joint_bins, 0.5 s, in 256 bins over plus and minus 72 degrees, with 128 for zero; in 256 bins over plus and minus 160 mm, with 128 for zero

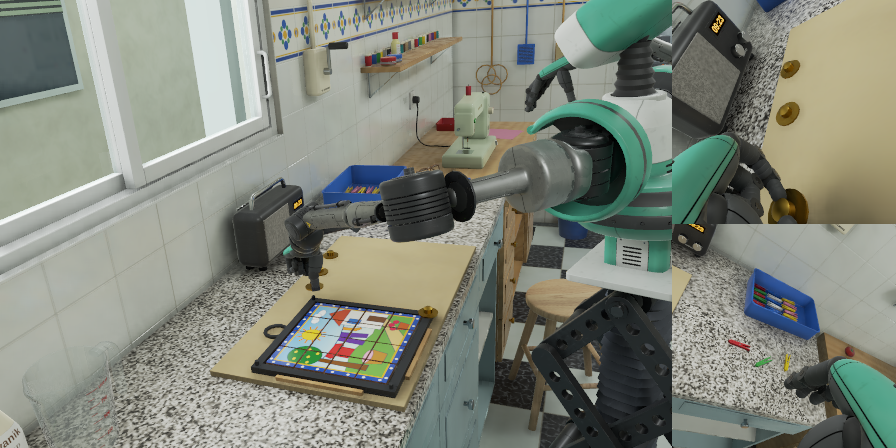R joints 95 99 -46 144 -80 91 -133, 295 -280 332, 0 -1 -100, 100 0 0, 96, tips 15 -12 123, 21 106 124, 4 106 125, -13 107 122, -28 104 102. L joints 94 71 -109 88 110 -37 -32, 529 353 45, 1 1 -100, -80 60 0, 5, tips 18 -32 106, 18 -60 108, 6 -45 63, -10 -42 56, -22 -42 51. Torso joints 319. Base. Camera -341 1153 638, 66 -67 -36, -73 -68 -8

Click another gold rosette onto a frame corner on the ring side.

128 128 128 128 128 128 128 255 128 128 128 128 128 128 128 128 128 128 128 128 128 128 128 125 131 130 126 134 126 117 7 128 131 129 128 125 129 128 128 130 128 128 129 128 128 129 128 128 128 128
